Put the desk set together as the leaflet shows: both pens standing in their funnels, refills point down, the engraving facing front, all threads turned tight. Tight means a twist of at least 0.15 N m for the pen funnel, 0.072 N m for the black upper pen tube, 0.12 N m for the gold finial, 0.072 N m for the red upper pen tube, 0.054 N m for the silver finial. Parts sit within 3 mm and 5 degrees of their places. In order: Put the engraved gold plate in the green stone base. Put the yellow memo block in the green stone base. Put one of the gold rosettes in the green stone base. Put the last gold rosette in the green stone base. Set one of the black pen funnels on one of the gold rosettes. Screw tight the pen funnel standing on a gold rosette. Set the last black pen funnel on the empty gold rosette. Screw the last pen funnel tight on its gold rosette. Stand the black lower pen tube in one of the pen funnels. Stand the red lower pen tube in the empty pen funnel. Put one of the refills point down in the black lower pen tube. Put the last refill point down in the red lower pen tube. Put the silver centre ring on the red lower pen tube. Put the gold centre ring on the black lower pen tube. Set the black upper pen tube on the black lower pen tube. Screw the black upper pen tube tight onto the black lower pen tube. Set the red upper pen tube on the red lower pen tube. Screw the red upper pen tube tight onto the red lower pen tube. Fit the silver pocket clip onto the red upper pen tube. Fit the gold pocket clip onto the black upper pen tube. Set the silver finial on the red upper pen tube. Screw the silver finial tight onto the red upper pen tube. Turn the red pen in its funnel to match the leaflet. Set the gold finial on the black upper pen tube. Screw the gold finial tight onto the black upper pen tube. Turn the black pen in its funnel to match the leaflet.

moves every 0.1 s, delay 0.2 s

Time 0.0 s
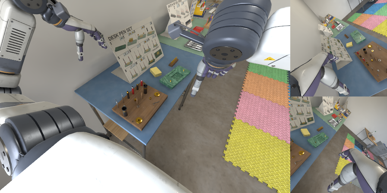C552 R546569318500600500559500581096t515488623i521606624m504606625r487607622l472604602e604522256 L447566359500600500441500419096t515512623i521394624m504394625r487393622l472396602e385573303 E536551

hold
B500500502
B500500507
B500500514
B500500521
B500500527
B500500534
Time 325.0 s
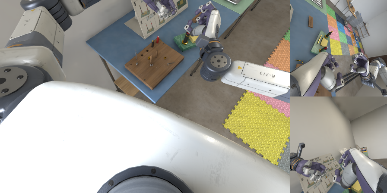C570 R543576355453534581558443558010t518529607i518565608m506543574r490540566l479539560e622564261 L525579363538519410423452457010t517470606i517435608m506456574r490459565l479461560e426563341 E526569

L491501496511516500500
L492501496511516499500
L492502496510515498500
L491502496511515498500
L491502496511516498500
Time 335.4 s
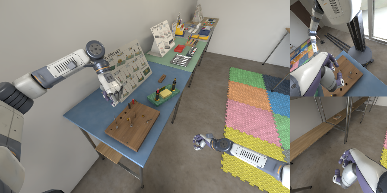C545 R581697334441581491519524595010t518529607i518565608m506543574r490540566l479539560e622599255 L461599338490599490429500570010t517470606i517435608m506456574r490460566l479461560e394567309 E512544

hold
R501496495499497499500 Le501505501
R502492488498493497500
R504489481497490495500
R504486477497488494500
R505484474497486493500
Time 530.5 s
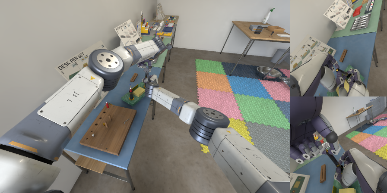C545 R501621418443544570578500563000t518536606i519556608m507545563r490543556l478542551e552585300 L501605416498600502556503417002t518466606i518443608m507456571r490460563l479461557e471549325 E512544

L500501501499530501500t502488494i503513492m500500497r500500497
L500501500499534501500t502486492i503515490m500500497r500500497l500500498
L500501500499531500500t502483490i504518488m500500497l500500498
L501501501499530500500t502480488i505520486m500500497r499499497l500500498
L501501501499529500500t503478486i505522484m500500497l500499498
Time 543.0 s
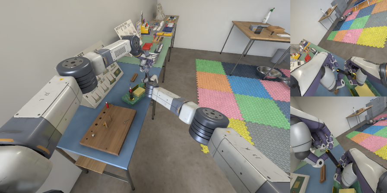C545 R501621418443544570578501563000t517534605i519556607m507544572r490541564l479539558e551585300 L502604416497600502428499431012t518472607i517434608m506456574r490460566l479460559e447556328 E512544

Rm500500497r500500497l500500497
Rt501507497i501492496l500500498
Rt500503498i500497498m500500501r500500499l501500500
Rt500499500i500501500r500500502l500500501
Rt500497500i499503499r500500502
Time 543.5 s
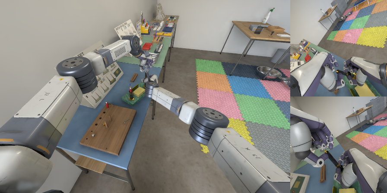C545 R501621418443544570578501563000t517534606i520556608m507544568r490540560l479539554e551585300 L502604416497600502428499431012t518472607i517434608m506456574r490460566l479460559e447556328 E512544

Rt500495501i499504499l500500501
hold
Rt500499500i500504500m500500501r500500501l500500501
Ri499503500m500500503r500500502l500500502
Rm500500504
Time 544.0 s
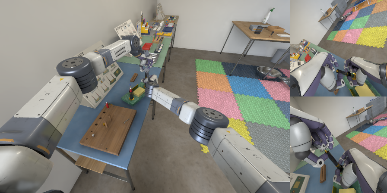C545 R501621418443544570578501563008t517530607i519561607m507544569r491540562l479539556e551585300 L502604416497600502428499431012t518472607i517434608m506456574r490460566l479460559e447556328 E512544

Rt500501500r500500502l500500502
Rr500500502l500500502
Rm499500501
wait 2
R501500499
R502499498t500503500i500497500
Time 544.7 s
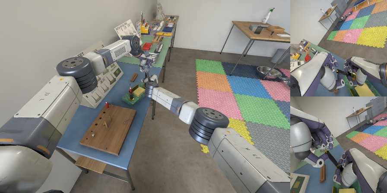C545 R501621418443544570578501563007t517531606i518563608m506543574r491540565l479539559e551585300 L502604416497600502428499431012t518472607i517434608m506456574r490460566l479460559e447556328 E512544

R502499498t500505500i500495500
hold
Ri500495500
Rt500497500i500495500
Rt500498499i500499499
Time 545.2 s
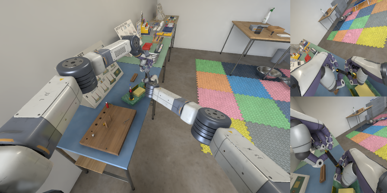C545 R501621417443544570578501563002t517535607i518559608m506543574r491540565l479539559e553585300 L502604417497600502428499431012t518472607i517434608m506456574r490460566l479460559e447556328 E512544

Rt501502498i501497498m500500499r499500499l500500499
Rt501508496i501495496m500500497r500500497l500500497
Rt501509496i501492496l501500497
Rm500500497r500500497
Rt501509496i502491496m500500497r500500497l501501498
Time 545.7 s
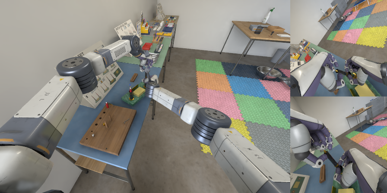C545 R501621417443544570578501563001t518534606i519557607m506544571r490540563l479539557e553585300 L502604416497600502428499431012t518472607i517434608m506456574r490460566l479460559e447556328 E512544

Rm500500497l501501498
Ri502491495m500500497r500500497l500500498
Rt501508496i501492496l500500498
Rt500503498i500497498m501500500r500500499l500500499
Rt500499500i500501500m500500502r500500501l500500501
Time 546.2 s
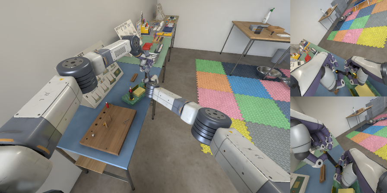C545 R501621417443544570578501563001t518534606i519556608m506544567r490540559l479540554e553585300 L502604417497600502428499431012t518472607i517434608m506456574r490460566l479460559e447556328 E512544

Rt500497500i500503500
Rt500495502i500504500
Rt500497500r500500501
Rt500499500i499504500m500500502r500500502l500500502
Rt500501499m500500504
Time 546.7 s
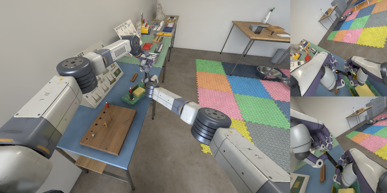C545 R501621417443544570578501563007t518530607i519560608m506544569r491540560l479540555e553585300 L502604416497600502428499431012t518472607i517434608m506456574r490460566l479460559e447556328 E512544

Rm500500504r500500502
Rm500500503r500500502l500500502
hold
Rm500500501r500500502l500500502
Rr500500502
hold
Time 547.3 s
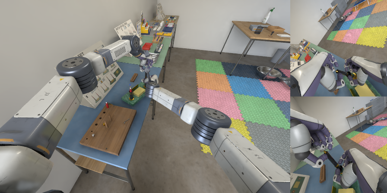C545 R501621417443544570578501563007t518531606i518563608m506543574r491540565l478540559e553585300 L502604416497600502428499431012t518472607i517434608m506456574r490460566l479460559e447556328 E512544

Rl501499501
R499501501t500504500i500496500
Rt500505500i500495500
Ri500495500
Rt500499500i501495500
Rt500497500
Rt500500498i500497498
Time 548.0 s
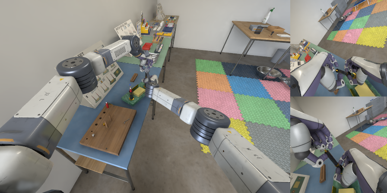C545 R501621417443544570578501563002t518535606i518559608m506543574r491540566l479539559e552585300 L502604416497600502428499431012t518472607i517434608m506456574r490460566l479460559e447556328 E512544

Rt501506497i501496497m500500497r499500497l500500498
Rt500505498i500499498
Rt501505499i501497499m500500497l501500497
Rm500500497r500500497l501501497
Ri501496498m500500497
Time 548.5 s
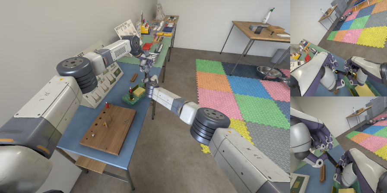C545 R501621417443544570578501563001t518534606i519557608m506543571r490540563l479539558e552585300 L502604417497600502428499431012t518472607i517434608m506456574r490460566l479460559e447556328 E512544

Rt500506498i500495498m500500497r500500497l500500498
Rt500506497m500500497r500501497l500500498
Rt501507496i501494497m500500497l500500498 Lt500498500i500503500
Rt501512494i502489494l500501498 L500501500t500496498i501504498r500500499
Rt503518489i504484489m500501498r500501499 L500502500500499500500t500498500i500502500r499500500
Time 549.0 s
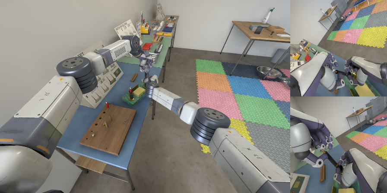C545 R501621417443544570578501563001t517534606i518557608m506543567r490540559l479539554e552585300 L502604417497600502428499431012t518472607i517434608m506456574r490460566l479460559e447556328 E512544

Rt503519488i504483488m500501498r500501498l500501499 Lt500496498i501504498m500500499r500500499
Rt503520488i504482488l500501499 Lt500500501i500500501m500500501r500500501
Rt503521487m500501498r500501498l500501499 L499500501499499498500t500498499i500504499m500500499r500500499
Ri504481487l500501499 L497501502498499497500t500502501i500498501m500500501r500500501
Rt503524484i505479485r499501499 L496502502498500497500i500499500
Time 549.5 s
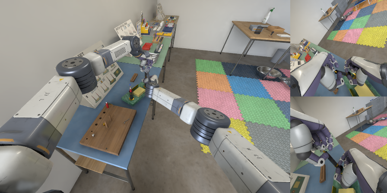C545 R501621417443544570578501563001t518534607i519557608m506544564r490541557l478541552e552585300 L502605416497600502428499430006t518468606i518438607m506456574r490460566l479460559e447556328 E512544

Rt504526482i506477482 L497502502498499497500
Rt504528480i506476480r500501500 L498501501498488498500
L499500501499474499500
Rt504528479 L499500500499466500500
L499500500499462500500
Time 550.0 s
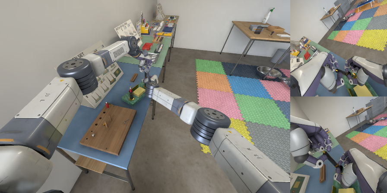C545 R501621417443544570578501563001t518534607i518556608m506545563r490543556l478542551e552585300 L500606417502600498438500421008t518470606i518437607m506456574r490460567l479460559e443556328 E512544

L500500500499460501500e511481499
L501500499499457501500
L500500499499455501500
L500500500499457501500
L500500500499460501500
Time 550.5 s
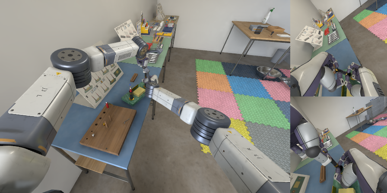C545 R501621417443544570578501563001t518535607i518556608m506545563r490543556l478542551e552585300 L500605417503600499507499400008t518470606i518437607m506456574r490460567l479460559e451548328 E512544

L500501499499469501500
L501502499499484500500
L500501499
hold
hold
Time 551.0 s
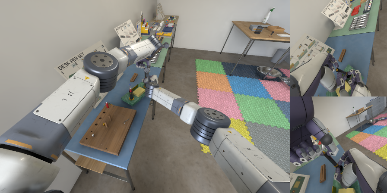C545 R501621417443543570578501563001t518535607i518556608m506545563r490543556l478542551e552585300 L500605417503600499556498417008t518470606i518437607m506456574r490460567l479460559e468551325 E512544

hold
hold
hold
L499501501499500500500t500495500i500505500
L499501502498500499500
